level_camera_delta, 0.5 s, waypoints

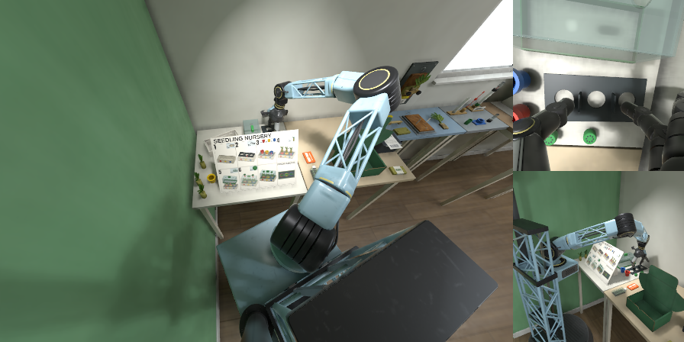R 99 787 872, -16 99 3, -20 -6 98, 75, tips 0 -52 176, 30 122 160, 0 47 178, -30 122 160. Base. Camera 844, 0 82 57, 100 0 0

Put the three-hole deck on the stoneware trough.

R500521500500500500505t500499500i500502498m500504500r500502498 B500500500
